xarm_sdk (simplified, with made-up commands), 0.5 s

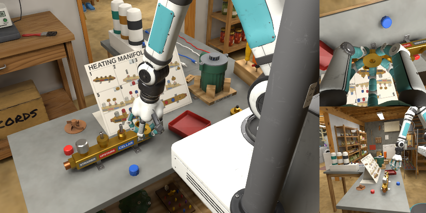R 439 137 148, 20 7 -98, 89 40 21, 34, tips 0 -25 145, 23 -7 145, 14 20 146, -15 21 146, -25 -8 146. Base. Camera -226 468 783, 70 -41 -59, -53 -85 -4
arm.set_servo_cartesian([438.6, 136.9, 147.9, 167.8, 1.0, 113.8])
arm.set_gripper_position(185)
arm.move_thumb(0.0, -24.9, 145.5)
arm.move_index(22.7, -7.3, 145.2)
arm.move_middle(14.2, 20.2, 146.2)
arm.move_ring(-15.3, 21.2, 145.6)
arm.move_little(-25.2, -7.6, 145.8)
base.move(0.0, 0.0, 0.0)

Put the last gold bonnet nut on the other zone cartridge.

arm.set_servo_cartesian([503.1, 169.4, 165.8, 179.7, 0.3, 123.4])
arm.set_gripper_position(106)
arm.move_thumb(-1.0, 0.1, 130.4)
arm.move_index(-5.4, 3.6, 127.2)
arm.move_middle(-11.7, -8.1, 119.9)
arm.move_ring(6.9, -11.7, 117.6)
arm.move_little(13.6, 5.6, 115.9)
base.move(0.0, -0.2, 0.0)
